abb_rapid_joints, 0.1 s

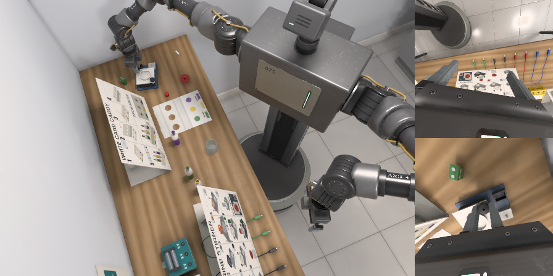R joints 89 105 -123 82 -57 5 -53, 159 -750 73, 0 0 -100, -85 -52 0, 23. L joints 132 37 -124 134 -63 19 125, 400 259 327, 0 0 -100, 83 55 0, 110. Torso joints 854. Base. Camera 719 159 1338, -31 -28 -91, -57 82 -6
T_ROB_R: MoveAbsJ [88.8,104.9,-122.5,81.7,-56.7,4.6,-53.1], vmax, fine, tool0;
T_ROB_R: g_MoveTo 23.1;
T_ROB_L: MoveAbsJ [131.8,37.3,-123.6,134.4,-63.5,19.1,125.3], vmax, fine, tool0;
T_ROB_L: g_MoveTo 110.0;
Set_torso [853.6];
Set_base [0.0,0.0,0.0];

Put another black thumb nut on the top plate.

T_ROB_R: MoveAbsJ [90.3,104.7,-124.6,81.3,-55.9,4.7,-41.8], vmax, fine, tool0;
T_ROB_R: g_MoveTo 0.0;
T_ROB_L: MoveAbsJ [131.8,37.2,-123.6,134.4,-63.5,19.1,125.3], vmax, fine, tool0;
